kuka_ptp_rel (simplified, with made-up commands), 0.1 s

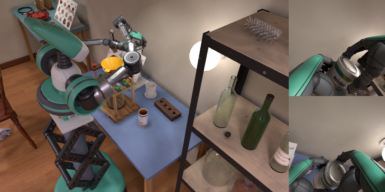R joints 108 2 -81 73 64 -103 85, 524 77 1216, 0 0 -100, 94 -33 0, 78, tips 15 0 124, 24 94 126, 6 94 126, -10 40 66, -22 39 59. L joints 56 63 -55 112 105 -19 54, 523 78 1175, 1 -98 -21, -100 -1 0, 59, tips 15 -14 124, 20 -88 128, 3 -87 125, -13 -87 122, -28 -88 110. Torso joints 325. Base. Camera -300 -1093 2045, 46 60 -66, 80 -60 1

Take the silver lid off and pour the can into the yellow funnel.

R: PTP_REL {A1 0.11, A2 -0.06, A3 0.07, A4 -0.11, A5 0.06, A6 -0.08, A7 -0.08}
R: GRIP(78.5)
L: GRIP(43.7)
